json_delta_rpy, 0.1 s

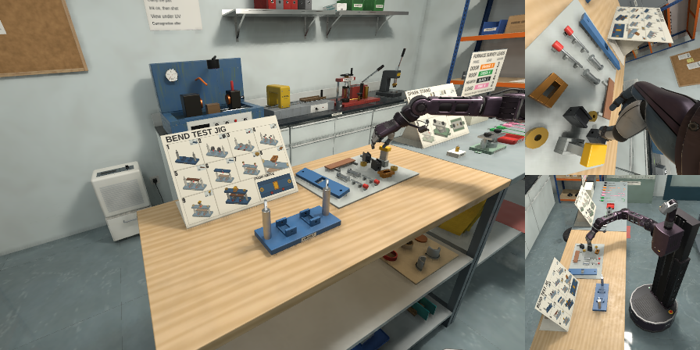R 502 -452 110, 23 -34 -91, 82 57 0, 20, tips 12 17 105, 13 62 105, 5 37 62, -9 34 56, -18 33 50. Base. Camera 427 623 472, 46 -78 -43, -87 -48 -6

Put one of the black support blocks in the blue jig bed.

{"arm": {"position": {"x": -0.2, "y": 0.8, "z": -8.3}}}
